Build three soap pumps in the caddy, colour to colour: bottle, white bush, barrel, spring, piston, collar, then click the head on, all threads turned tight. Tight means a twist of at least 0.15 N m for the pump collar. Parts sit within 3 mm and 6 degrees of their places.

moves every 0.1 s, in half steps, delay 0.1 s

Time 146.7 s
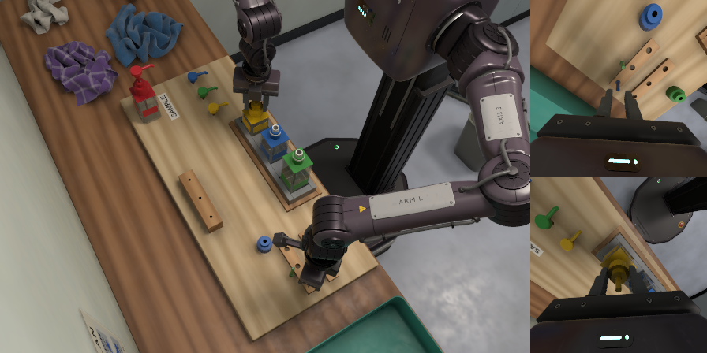C562 R501758440500600500598500480036e479652501 L534767330500600501538500592022e600664335

R499500503500606500500e495518506
R499500504501606502500
R501500504501606502500
R501500504500606500500
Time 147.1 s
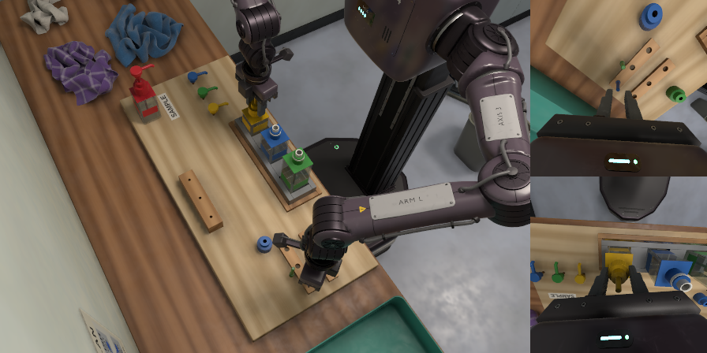C562 R501758440500600499554500416036e478657503 L534767330500600501538499592022e600664335

R501500504500606500500e497518499
R501500504502606499500
R501500504502606499500
R501500504500606500500e501502496
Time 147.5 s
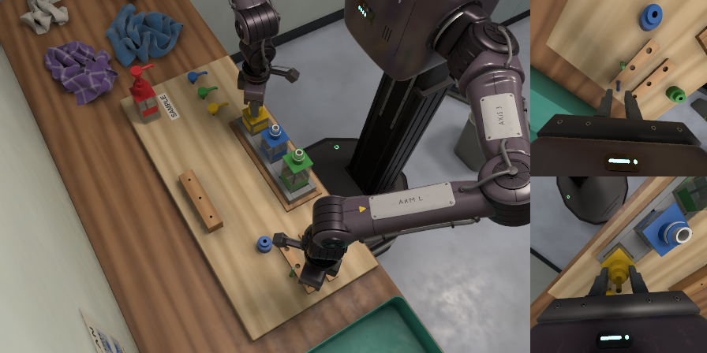C562 R501759440500600499477499403036e477661504 L534767330500600501538500592022e600664335

R499500504500606500500e502490493
R501500504502606499500
R501500504502606499500e499508496
R501500504500606500500e501494496
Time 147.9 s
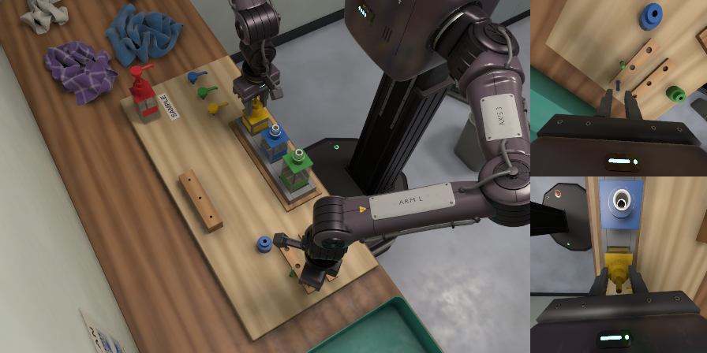C562 R501759440500600500414499449036e477662504 L534767330500600501538500592022e600664335

R501500504500606500500
R501500504500606500500e498510501
R501500504500606500500
R501500504499600498500
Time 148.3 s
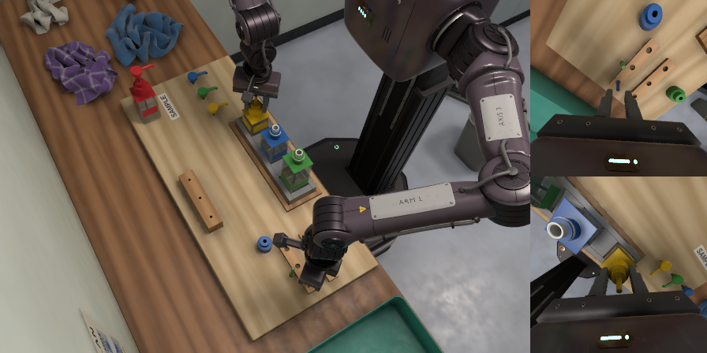C562 R501759440499600500404499527036e477663504 L534767330500600501538499592022e600664335

R501500504499562498500
R501500502500522500500
hold
hold
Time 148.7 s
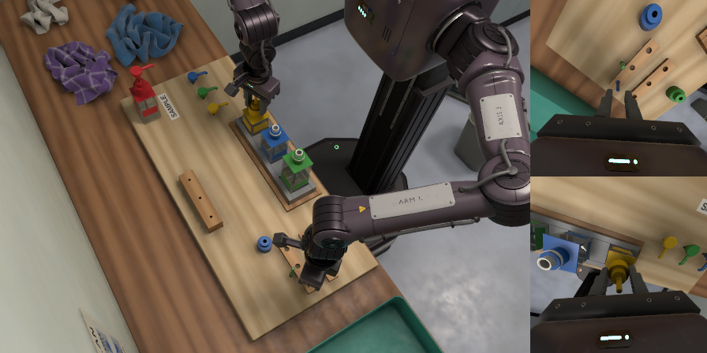C562 R501759440500600500420500561036e477665505 L534767330500600501538500592022e600664335

R501500504500500500510
hold
hold
hold
hold
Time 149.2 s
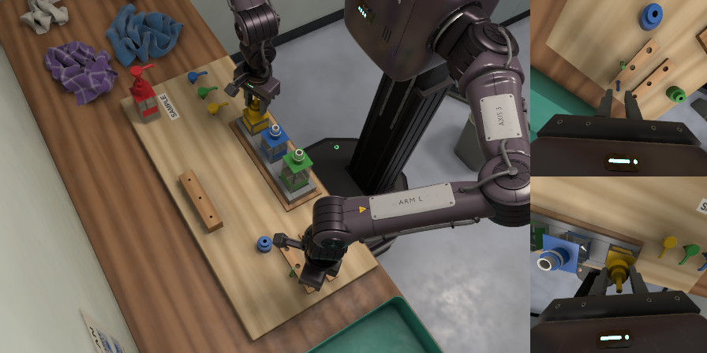C562 R501759440500600500421500561039e477665505 L534767330500600501538499592022e600664335

R501498502
R501498502498492501500e501486497
R501498502498454501500e505464488
R501498502500416500500
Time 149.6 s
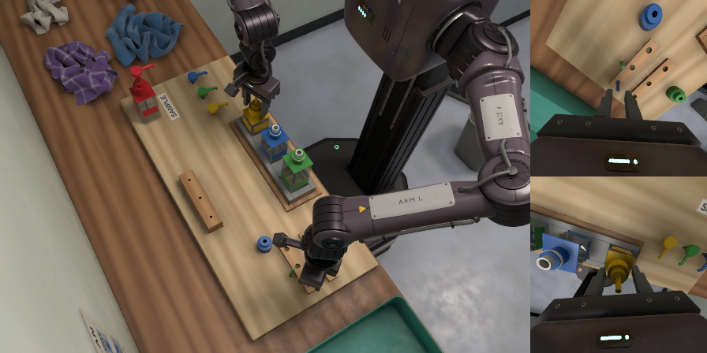C562 R501759441500600500416500555046e477662504 L534767330500600501538500592022e600664335

R501498502500398500500e506474486
R501500502500394500500
R501498504500394500500
R501498504500394500500
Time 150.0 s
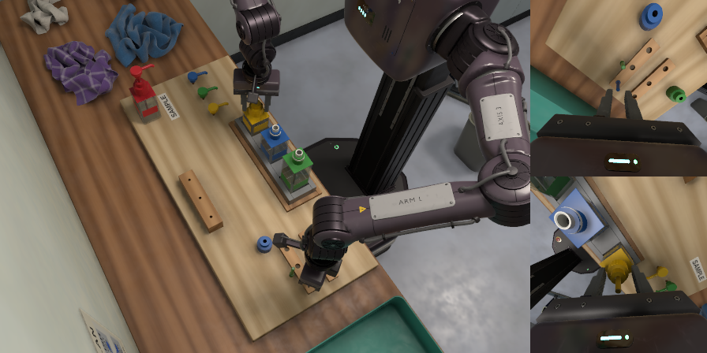C562 R501759440500600500402500482046e478657503 L534767330500600501538499592022e600664335

R501498502500394500500
R501500502500394500500
R501500502500394500500
R501498504500394500500
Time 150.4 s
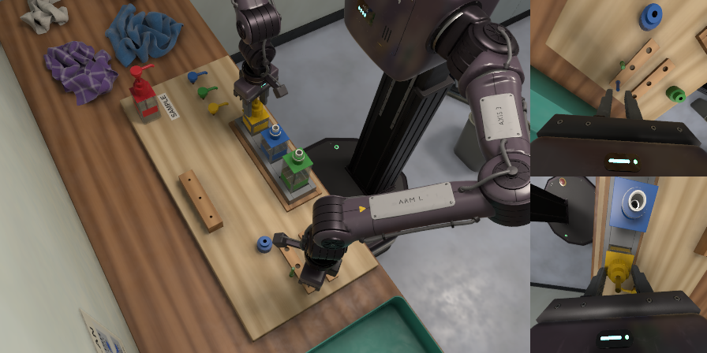C562 R501759440500600500437500422046e478655502 L534767330500600501538500592022e600664335

R501498504500394500500e507474489
R501500504500394500500
R501498502498394501500
R503498501498394501500
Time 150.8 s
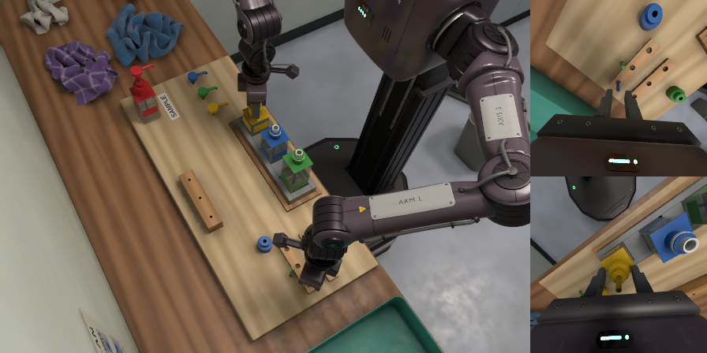C562 R501759441500600500512500401046e480650500 L534767330500600501538500592022e600664335

R501500502500394500500e509478482
R499498503501396502500
R501498502500396500500
R503500503500394500500
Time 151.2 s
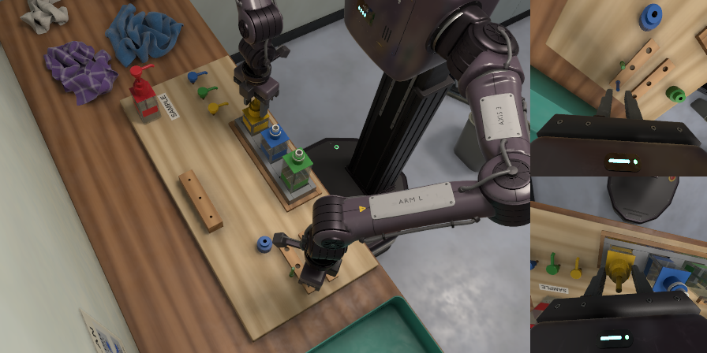C562 R501759440499600500580500440046e482645497 L534767330500600501538500592022e600664335

R501500504500394500500e505488494
R501498504500394500500e498504501
R501498502500394500500
R499500503500394500500e498506501
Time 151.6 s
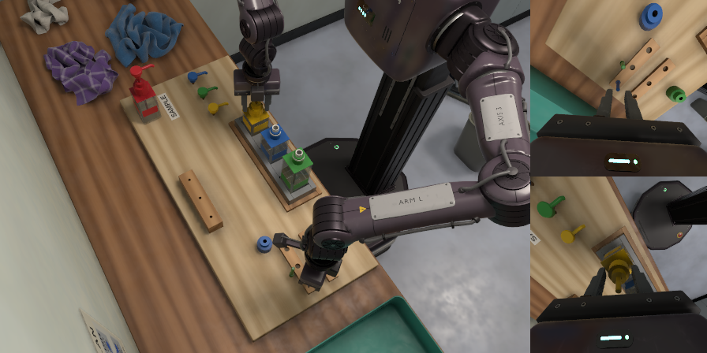C562 R501759440500600500597500525046e483643496 L534767330500600501538500592022e600664335

R501500502500394500500
R501498504500394500500e498504501
R501498504500394500500e498504501
R501500504500394500500
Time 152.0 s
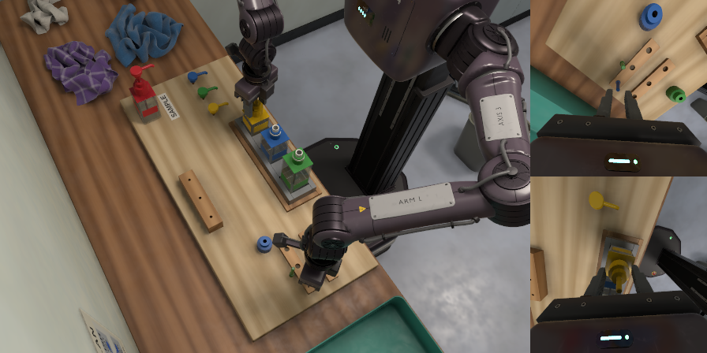C562 R501759440500600500557500582046e483643496 L534767330500600501538499592022e600664335

R501500502500394500500
R501498502500402500500
R501498504500438500500
hold
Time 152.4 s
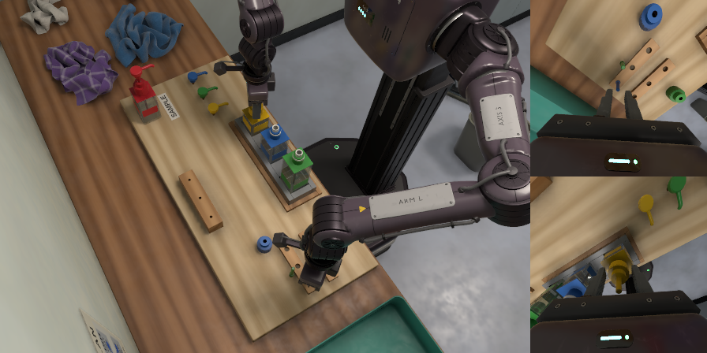C562 R501759440500600500483500599046e484640495 L534767330500600501538500592022e600664335

hold
hold
R501500502500500500485
hold
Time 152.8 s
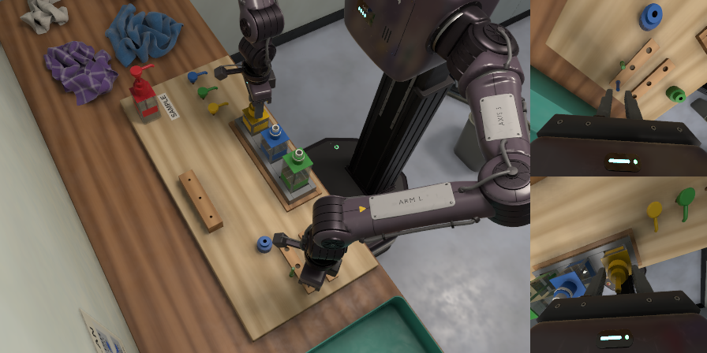C562 R501759441500600500474500596046e484640494 L534767330500600501538500592022e600664335

hold
hold
hold
hold
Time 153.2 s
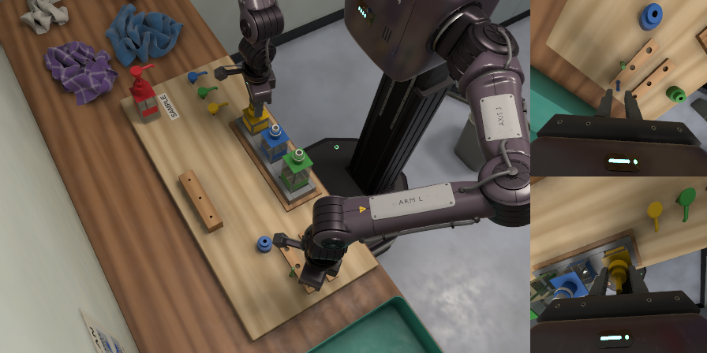C562 R501759440500600500474500596037e484640494 L534767330500600501538500592022e600664335

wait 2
R501498504500524500500
R501498504500568500500
R501500504500596500500
R501500502500604500500
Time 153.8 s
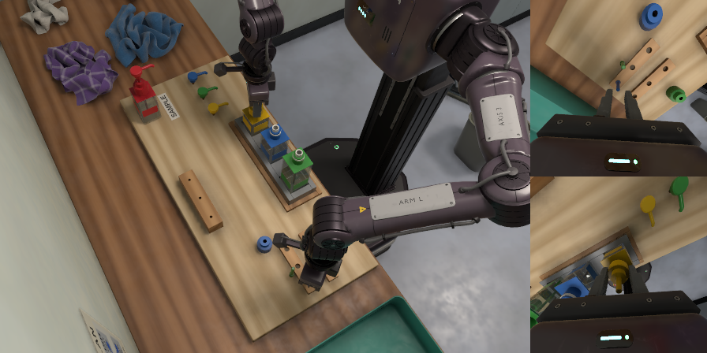C562 R501759440500600500497500600036e483641495 L534767330500600501538499592022e600664335

R501498502500606500500e490522507
R501500502500606500500
R501500504498606501500
R501498504498606501500
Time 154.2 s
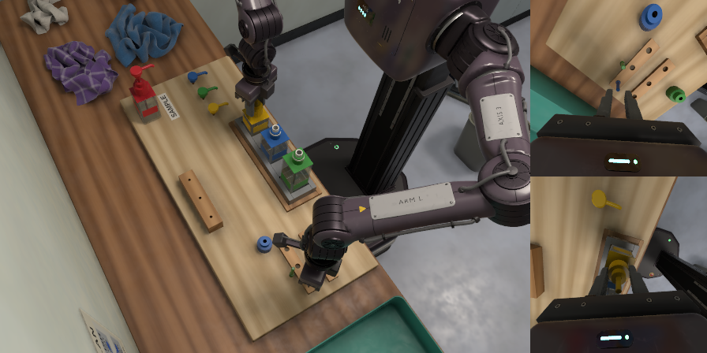C562 R501759440500600500569500572036e481647498 L534767330500600501538500592022e600664335

R501500504500606500500e494520506
R501500502500606500500
R501500502500606500500
R499500503500606500500
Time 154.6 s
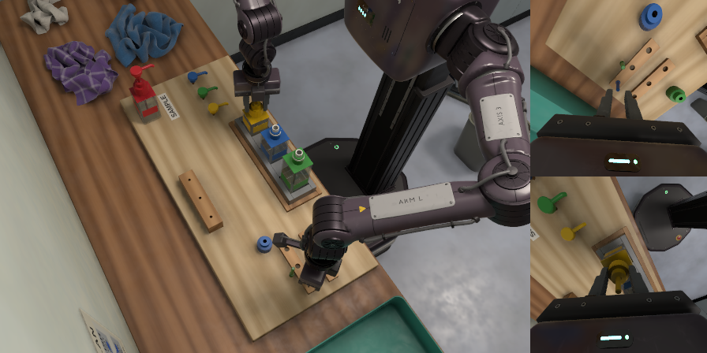C562 R501759440500600500600500500036e479652500 L534767330500600501538500592022e600664335

R499500503498606501500e495518506
R501500504499606503500
R501500504501606502500
R501500504500606500500
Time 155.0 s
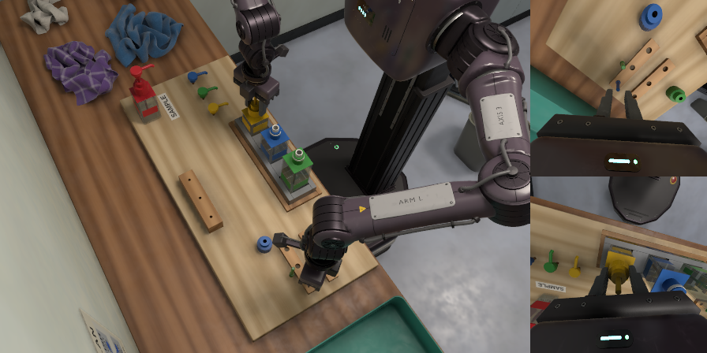C562 R501759440500600500569500428036e478656502 L534767330500600501538500592022e600664335

R501500504500606500500e497518503
R501500504500606500500
R501500504500606500500 L501502502498498501500
R499500504500606500500 L501508502
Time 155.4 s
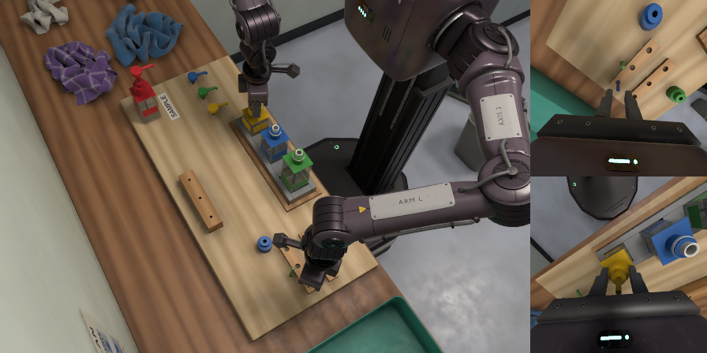C562 R501759440500600500496500400036e477661504 L534767330500600501538499592022e600664335

R499500504500606500500e501504496 L501514502
R501500504500606500500e501490491 L501520502
R501500504500606500500 L503524501
R501500502499606498500e499510503 L503524501
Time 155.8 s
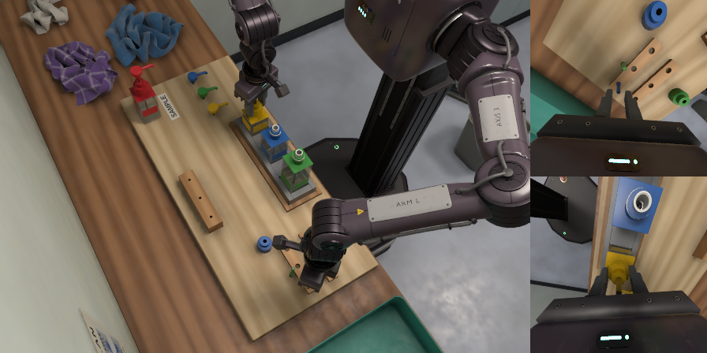C562 R501759440499600500426499433036e477662504 L533770330500600500538500593022e599665335

R501500502499606498500e502494493 L501520504
R501500502500606500500 L499512503
R501500504500606500500e499508503 L501506502
R501500504500606500500 Le486498502
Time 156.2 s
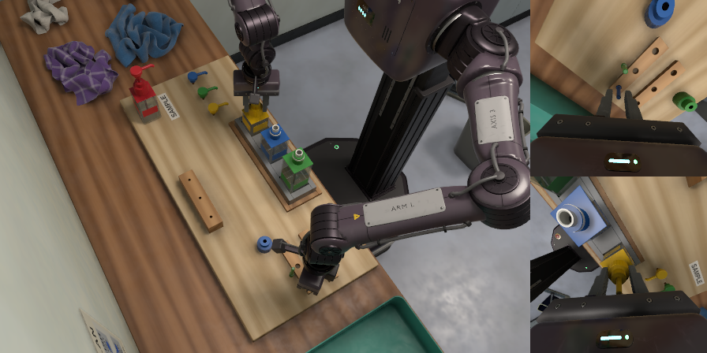C562 R501759440500600500400500507036e477663504 L533775330500600500538500593022e598667335

R501500504500582500500 L501498504
R499500504498540501500
R499500503
R499500503501504502500
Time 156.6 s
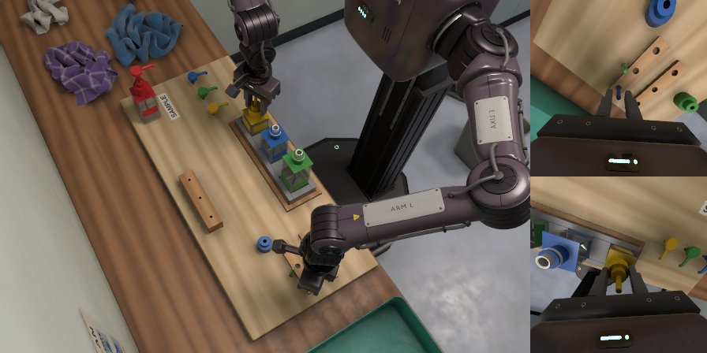C562 R501759441500600500419500559036e477665505 L534775330500600500538500593022e598667335

hold
hold
R497498503501498502500
R496496501500492500500
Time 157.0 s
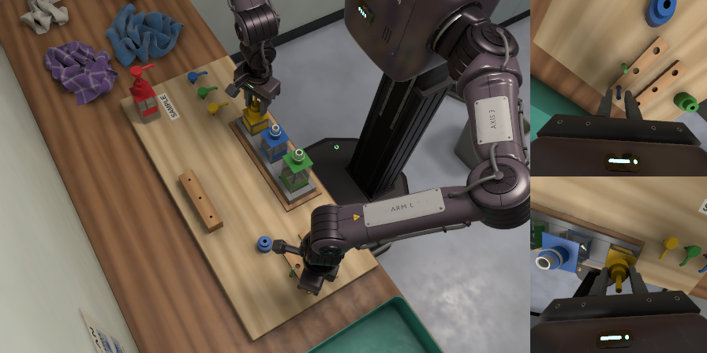C562 R501759440500600500420500559036e477665505 L534776330500600500538500593022e598667335

hold
R499500503
hold
hold
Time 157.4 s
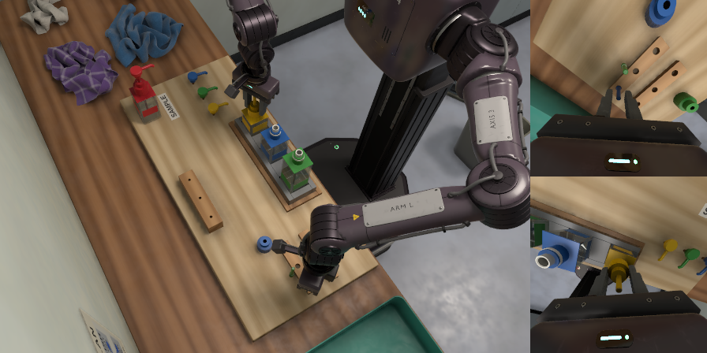C562 R501759440501600500418501557036e477665505 L533775330500600500538500593022e598667335

hold
R501500502501500502511 L501498502499500498478
hold
hold
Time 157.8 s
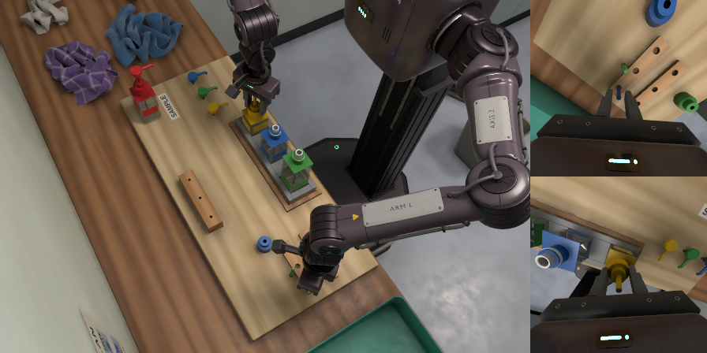C562 R501759440500600500417500556036e477665505 L533775330500600500538500593022e597667335

hold
hold
hold
hold
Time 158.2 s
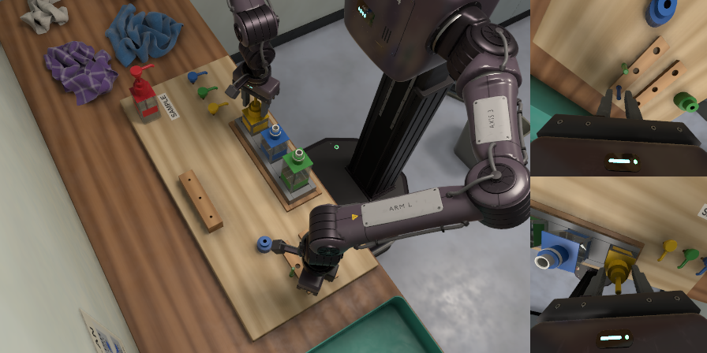C562 R501760440500600500418500557047e477665505 L534776330501600500538500593016e597667335

hold
R501496504 L501496504
R501484504e501478502 L501484504
R501468502e504454499 L501468504
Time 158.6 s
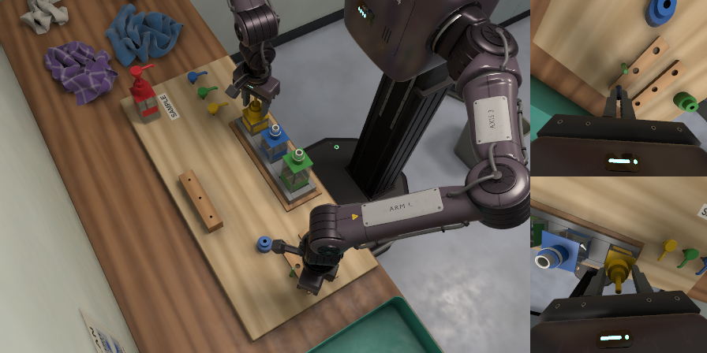C562 R501759440500600500418500557047e477665505 L534775330501600500538500593006e597667335

R501446502e510438497 L499452511
R499428504e511436509 L496442522
R488430510498500501500e514444523 L491444545500502500500
R474446517499502503500e514448531 L488452567500504500500
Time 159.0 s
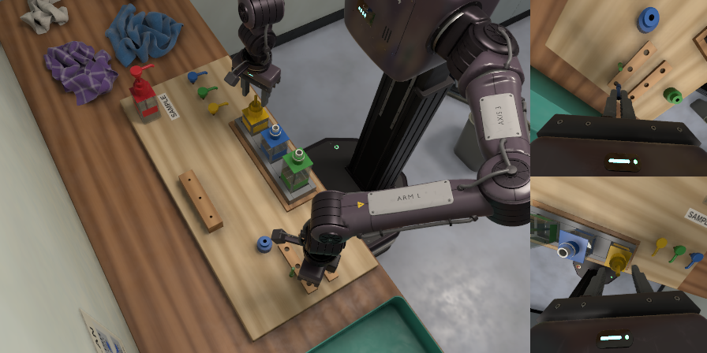C562 R500746440499600500417500556047e479653506 L533765333500600500538500593006e600663335

R459470523497502503500e511468536 L481452586500504500500
R450492528497502505500 L478450595500504500500
R446520529497504505500 L477450600500504500500
R446544528497504505500 L479450599500504500500e452470515
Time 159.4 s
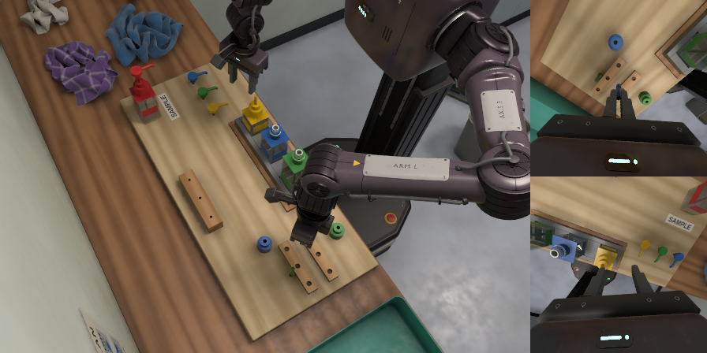C562 R491742445496600498419498558047e481646514 L529754352500600499541501591006e597660335

R447568525495504506500 L478450597502504499500e448456521
R448582527495504506500 L478448597502504499500e443452526
R450586528497504505500e490554516 L479450599502504499500e443446533
R455582525497504505500 L481450600500504500500e441452538
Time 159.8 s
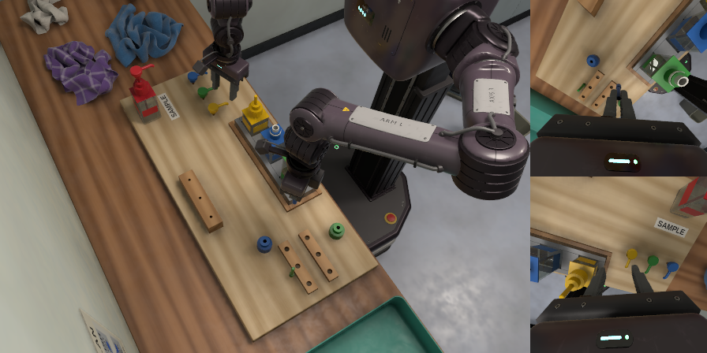C562 R477760451493600495421497561047e479656520 L523742376500600500544500590006e584648342

R466564519497502505500 L481454600500506500500e440460542
R477542514e498532507 L479458601e440456550
R488526508499502503500 L479460601502504499500e440460555
R495516504 L479462599502504499500e442472554
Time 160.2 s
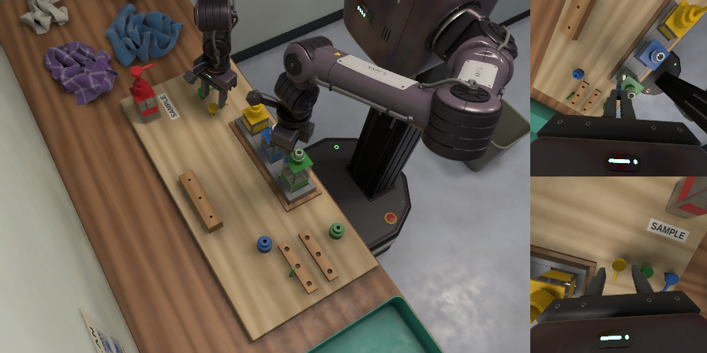C562 R471771455490599494422496562047e479663522 L518733398500600499547500588006e571638352

R500506500 L482470588501504502500e448482548
L486482574501504502500e455492544
L488504561e459504536
R504498499 L492524547502502499500
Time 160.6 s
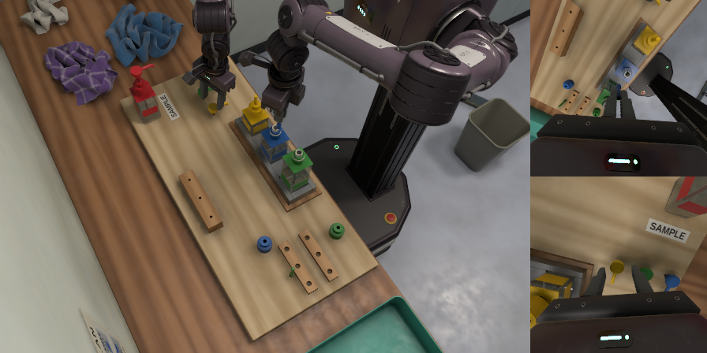C562 R471772455490599494422496562047e478664522 L514729415500600499549501587006e561636362

L496528528
L500526513
L501516504
L504508499
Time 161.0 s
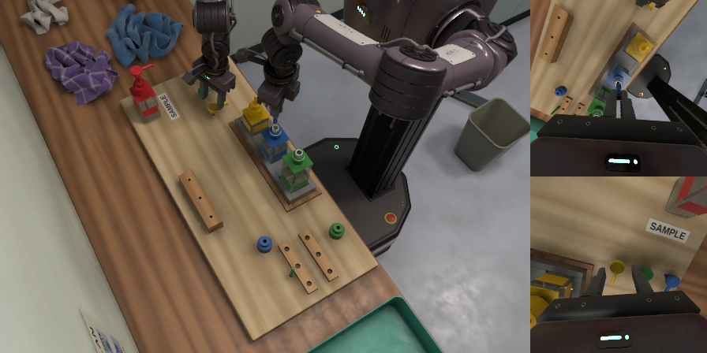C562 R471772455490599494422496562047e478664522 L513735419500600500549500587006e556638365

L504502499
hold
hold
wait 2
R503498497 L505500496
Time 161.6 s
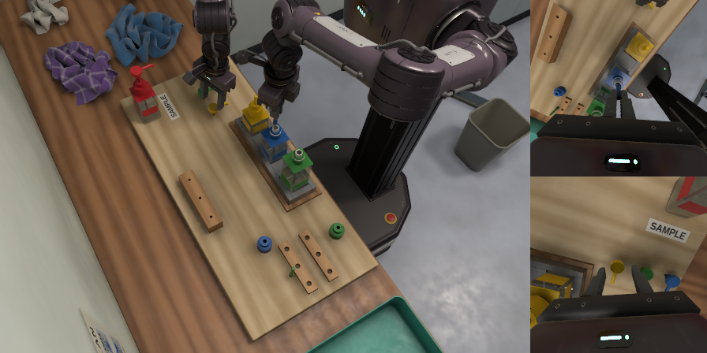C562 R471772455490599494422496562047e478664522 L513735419500600500549500587006e556639365

L505500494
hold
hold
hold
hold
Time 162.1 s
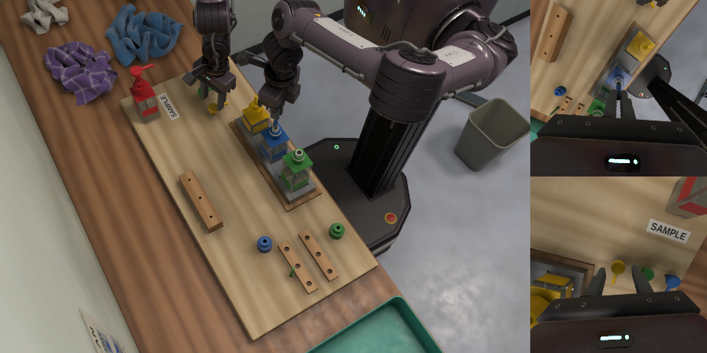C562 R471772454490599494422496562047e478664522 L513735419500600500549500587006e556639364

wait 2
L504502501501502502500
L504508501
L504512501
L504514501
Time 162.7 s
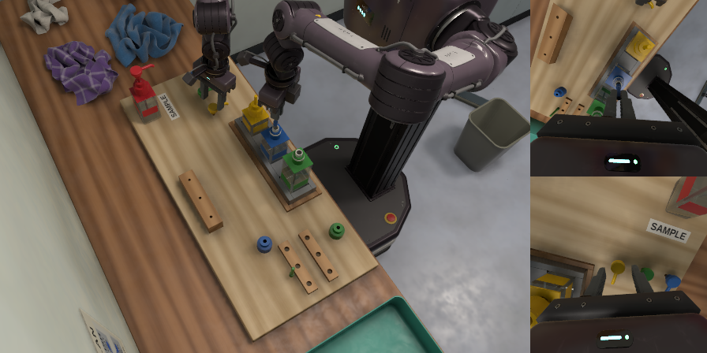C562 R471772454490599494422496562047e478664522 L513737419499600500550500587006e556640364

L504516499
L504516499498500501500
L504518499
L502520499
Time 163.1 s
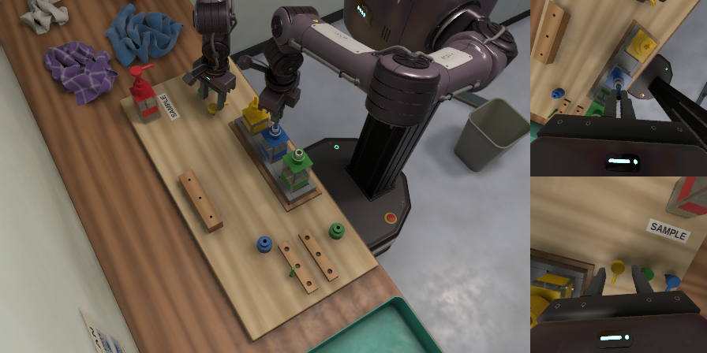C562 R471772454490599494422496562047e478664522 L513740419499600500550501586006e555641364

L502520499
L502518499
L503512501
R502500499
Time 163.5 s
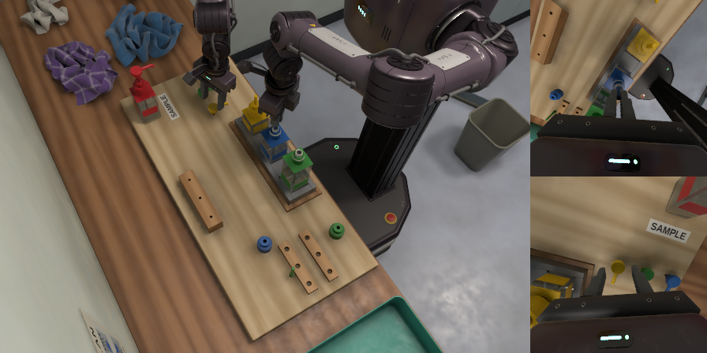C562 R471772454490599494422496562047e478664522 L513743419499600499550501587006e554643364

L502504499
L502500499
R502498499
hold
